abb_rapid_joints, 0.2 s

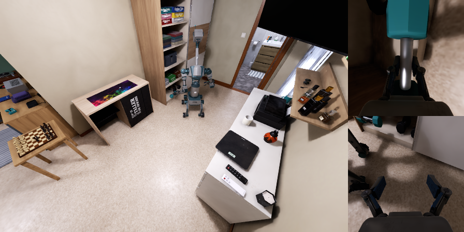R joints 31 23 15 80 80 -88 79, 505 -307 361, 25 80 -54, 97 -23 11, 96. L joints 4 -9 29 86 24 -10 90, 349 417 190, 65 36 -66, -39 -59 -71, 27. Torso joints 26. Base. Camera -1960 435 1789, 70 -1 -71, -1 -100 0
T_ROB_R: MoveAbsJ [30.6,23.2,15.1,79.6,80.0,-88.3,78.7], vmax, fine, tool0;
T_ROB_R: g_MoveTo 96.0;
T_ROB_L: MoveAbsJ [3.8,-8.6,28.8,86.0,23.9,-10.3,89.8], vmax, fine, tool0;
T_ROB_L: g_MoveTo 27.0;
Set_torso [26.4];
Set_base [0.0,0.0,0.0];

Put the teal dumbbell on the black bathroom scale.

T_ROB_R: MoveAbsJ [30.5,23.2,15.1,79.5,80.1,-88.3,78.6], vmax, fine, tool0;
T_ROB_L: MoveAbsJ [3.1,-9.0,28.8,87.3,23.9,-10.5,89.8], vmax, fine, tool0;
T_ROB_L: g_MoveTo 0.1;
Set_base [-50.5,0.6,-4.2];
